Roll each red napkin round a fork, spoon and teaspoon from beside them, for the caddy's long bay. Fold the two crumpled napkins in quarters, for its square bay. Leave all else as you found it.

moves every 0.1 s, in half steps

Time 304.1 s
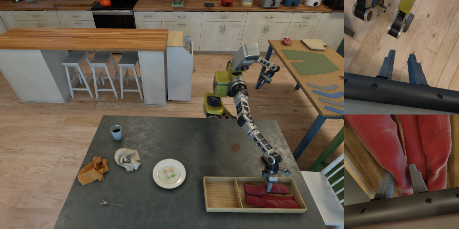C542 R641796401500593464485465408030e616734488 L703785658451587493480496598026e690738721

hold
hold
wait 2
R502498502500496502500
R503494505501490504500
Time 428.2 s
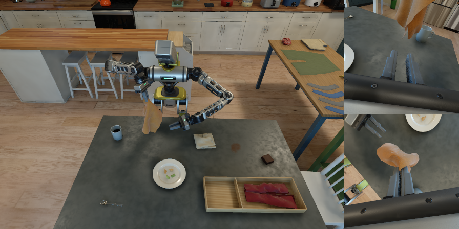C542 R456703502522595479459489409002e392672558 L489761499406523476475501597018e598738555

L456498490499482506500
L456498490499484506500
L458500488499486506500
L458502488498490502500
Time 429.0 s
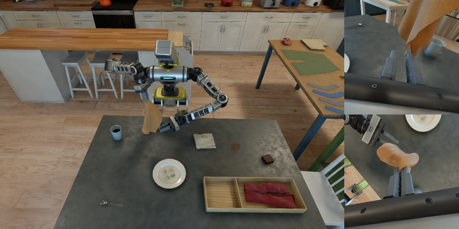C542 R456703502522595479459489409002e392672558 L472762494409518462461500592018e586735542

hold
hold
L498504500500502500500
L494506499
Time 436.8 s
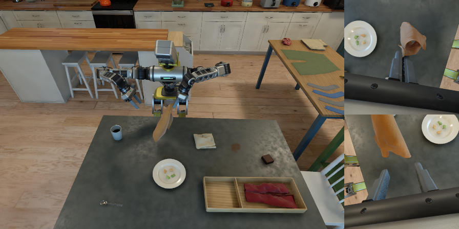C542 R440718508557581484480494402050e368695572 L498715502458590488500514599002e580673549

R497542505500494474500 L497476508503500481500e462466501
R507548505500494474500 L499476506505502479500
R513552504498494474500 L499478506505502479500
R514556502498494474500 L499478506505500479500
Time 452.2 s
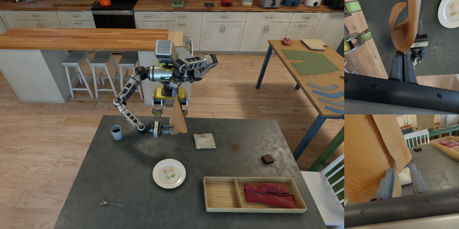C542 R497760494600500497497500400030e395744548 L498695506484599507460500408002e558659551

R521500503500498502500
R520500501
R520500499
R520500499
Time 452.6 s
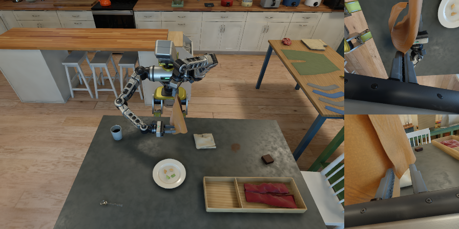C542 R502760494600500498498500400030e398744547 L498695506484599507460500408002e558659551

R518500499
R514500500
R510500499
R506500499
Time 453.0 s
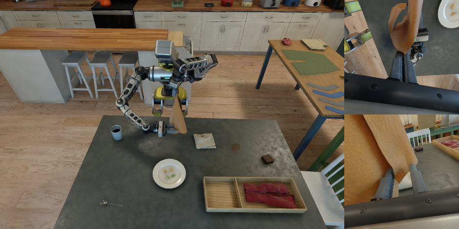C542 R504760494600500498498500400030e400745546 L498695506484599507460500408002e557659551

R502500500
hold
hold
hold
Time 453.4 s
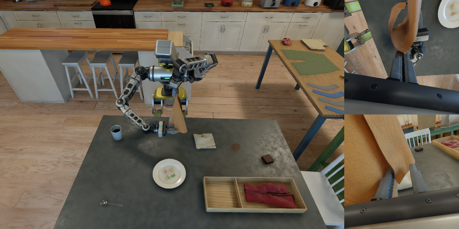C542 R505760494600500498498500400030e400745545 L498695506484599507460500408002e557659551

hold
hold
hold
hold
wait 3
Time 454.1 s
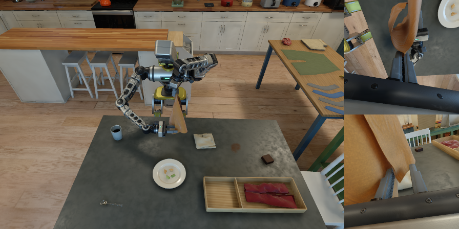C542 R505760494600500498498500400030e400745545 L498695506484599507460500408002e558659551

R500500502500500500470
hold
R500500502
R501500504
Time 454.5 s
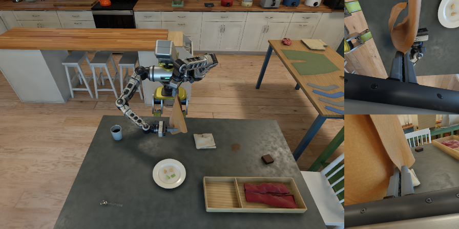C542 R505760494600500498498500400002e400745546 L498695506484599507460500408002e558659551

hold
R498500502
hold
hold
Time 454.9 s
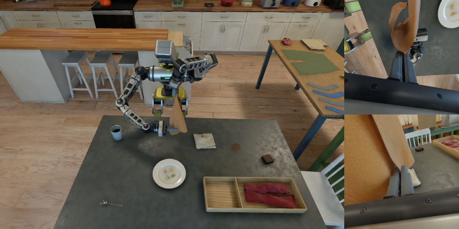C542 R505760495600500498498500400002e399745546 L498695506484599507460500408002e558659551

hold
hold
R493500495500500502500 L500500500500508500500
R486500490501500504500 L500500502498516498500
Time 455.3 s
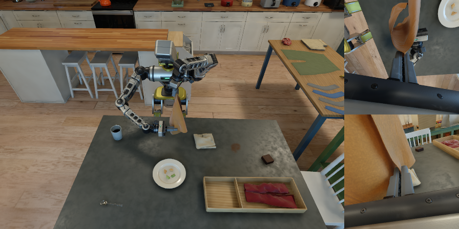C542 R504760495600501498498500400002e399745546 L498695506484598507458500409002e557660550

R475498483499500508500e489474493 L502500502498524498500
R469496480499500510500e487468492 L505498503497530496500
R467492478499498510500 L505500503499534496500
R467490482499498510500 L503500504500534498500
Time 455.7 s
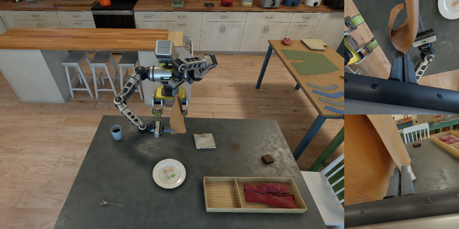C542 R498759491600508499499500400002e397739544 L499695507488599508439500421002e557661549

R466490485499498510500 L505500503498534498500
R466490489499498510500 L505500505497536496500
R464488491499498510500 L505500505497536496500
R465486493501500510500 L505500505498534498500
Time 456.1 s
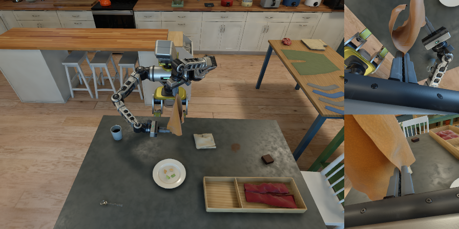C542 R490756488599515500500499400002e393733544 L500695508492599509420500440002e556662548

R465486497502498512500 L507500505498534498500
R465484499500498514500 L507500505500534498500e498498500
R462482501498496516500 L507500505499534496500
R460480506497494521500 L505500507498534498500
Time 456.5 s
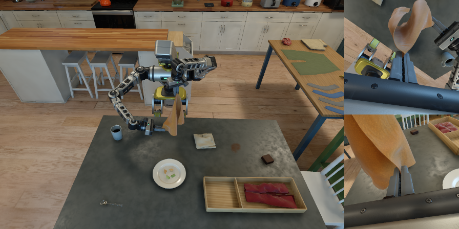C542 R482753488597526501501500400002e389726546 L501695509497599510407501462002e556662547

R459476508497494523500 L507502507498536498500
R459472510499496522500 L511504507500536498500
R457470510499496522500e483444510 L509506509500534498500e504502497
R457470512499494522500 L507506509500534498500
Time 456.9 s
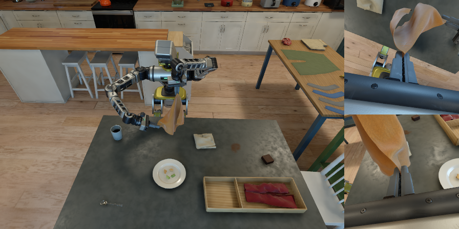C542 R473747490591542504505499400002e385714548 L503696511500600509401501489002e558663547

R460468514499494522500 L509504509500534498500
R463468513499494522500 L511506509500534498500
R467468513499494522500 L511506509500534498500
R472470514497494523500 L510506511500536498500
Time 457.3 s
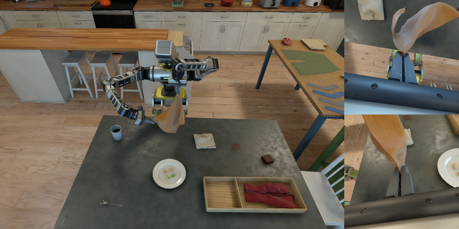C542 R464740493582557508509500400002e383705551 L505697513504600508401503515002e560665546

R474472518497498523500 L510506511500534498500
R477472521499502522500 L512508510502534498500e508500501
R480470527499502522500 L512510510503534495500e507494507
R482468529497502523500 L512510512503534495500e505492509
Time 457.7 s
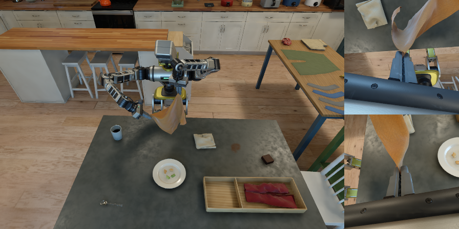C542 R459733497571570507509500400002e381696555 L508699515508599508409504540002e562665547

R482468533497502521500 L512512514503534495500e507496507
R483470537499502520500 L512514512503534495500e507496507
R485472538499502520500 L512514512503534495500e507492509
R487472538499502522500 L510514513503534495500e509496507
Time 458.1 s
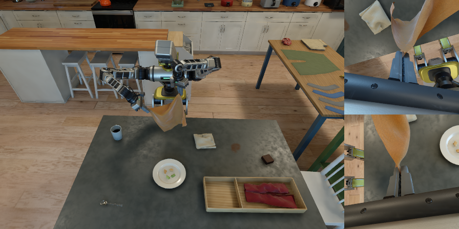C542 R455727505559581504507500400002e379688560 L510702518514599507423506563002e564664549

R489474538499502522500 L512514512503534495500e510502503
R491478536499502520500 L512514512503534495500e509498505
R495480533499502518500 L510514513503534495500e506492511
R495480533499504518500 L510514511505534495500e505496507
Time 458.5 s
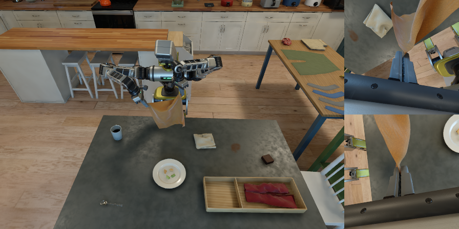C542 R453722513546589502505500400002e379682564 L513705521519598505442507581002e566663550

R495482533501504518500 L510514511505534495500e506504499
R496484531501506518500 L510514511505534493500e505500503
R496486529500506516500 L510514511505534493500e501492510
R496486531500506516500 L510514511505534495500e505496507
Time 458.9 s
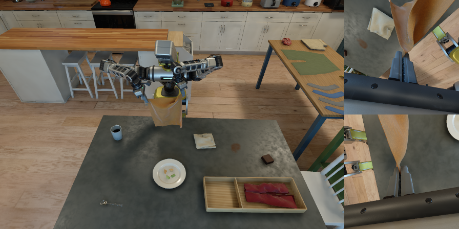C542 R452718520533594500501500400002e381676568 L515708523524597504465505594002e567662551

R496486531500506516500 L510514511505534495500e508504499
R498488529500506516500 L509516509505534495500e508506497
R498490529500506516500 L507516509505534493500e505498503
R500492528500504516500 L507516509505532493500e501492510
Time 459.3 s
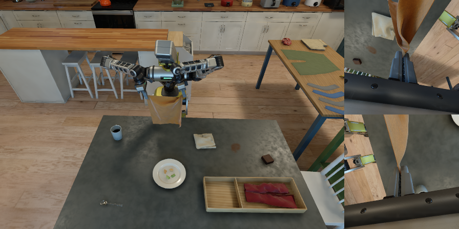C542 R452715527521598499496500400002e383671570 L517712525529596501491502600002e568663551

R501492524500504512500 L507512507503526495500e503494508
R500496516499504508500 L505508505502518498500e505500503
R499498508501502504500 L502504502502510498500
hold
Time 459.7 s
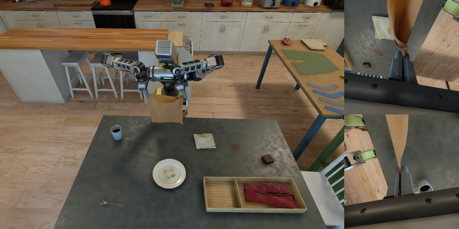C542 R452714531514599498494499400002e385668571 L518714527531595498505500600002e569662552

L500500500
L500500502500500500500
hold
L502500500
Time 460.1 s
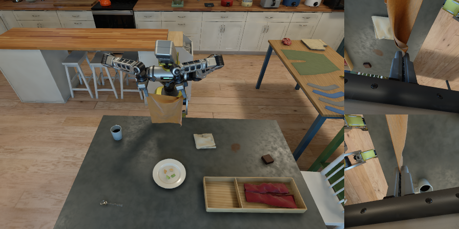C542 R452714531514599499494499400002e385668571 L518714527531595498506500600002e569662552

hold
hold
L500500500
hold
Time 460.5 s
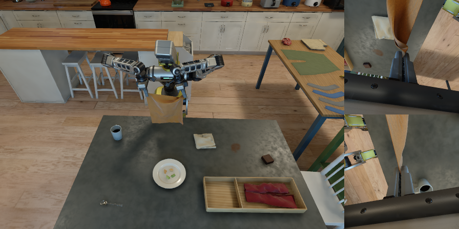C542 R452714531514599499494499400002e385668571 L518714527531595498506500600002e569662552

hold
hold
hold
hold
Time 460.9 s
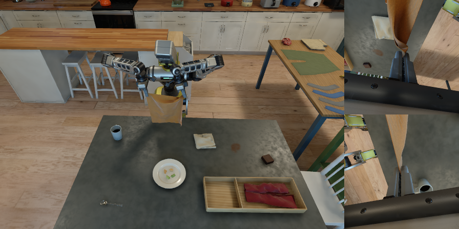C542 R452714531514599499494499400002e385668571 L518714527531595498506500600002e569662552

hold
hold
hold
hold
